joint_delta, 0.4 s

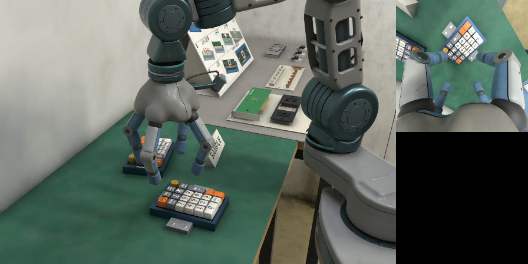R joints 65 -85 7 101 0 71 -50, 461 -32 125, 0 0 -100, 35 94 0, 89, tips 0 -54 158, 54 0 157, 0 54 158, -55 0 158. Torso joints 527. Base. Camera 405 638 530, 0 -89 -46, -100 -1 1

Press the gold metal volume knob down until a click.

done
